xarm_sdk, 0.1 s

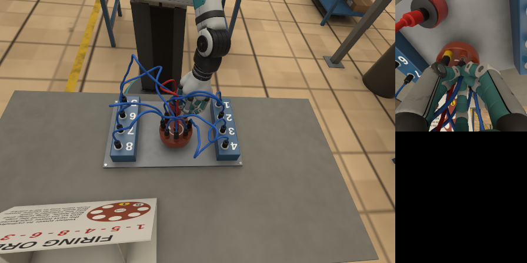R 657 181 950, 12 -18 -98, 95 30 6, 5, tips 0 -9 145, 9 -3 145, 6 9 145, -5 10 145, -9 -4 146. Base. Camera 1123 154 1537, -54 9 -84, -2 99 12
arm.set_servo_cartesian([657.0, 181.3, 949.9, 176.5, 12.1, 106.5])
arm.set_gripper_position(26)
arm.move_thumb(0.0, -8.9, 144.7)
arm.move_index(9.5, -2.8, 144.5)
arm.move_middle(5.6, 9.5, 144.6)
arm.move_ring(-4.9, 10.1, 145.5)
arm.move_little(-9.2, -4.2, 145.6)
base.move(0.0, 0.0, 0.0)

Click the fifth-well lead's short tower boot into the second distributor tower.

arm.set_servo_cartesian([657.1, 181.0, 945.5, 176.8, 10.8, 106.3])
arm.set_gripper_position(34)
arm.move_thumb(0.0, 6.7, 134.3)
arm.move_index(-12.5, 4.5, 127.6)
arm.move_middle(-7.1, -10.8, 127.3)
arm.move_ring(8.1, -11.2, 127.9)
arm.move_little(14.6, 4.9, 126.9)
base.move(0.1, -0.1, 0.0)
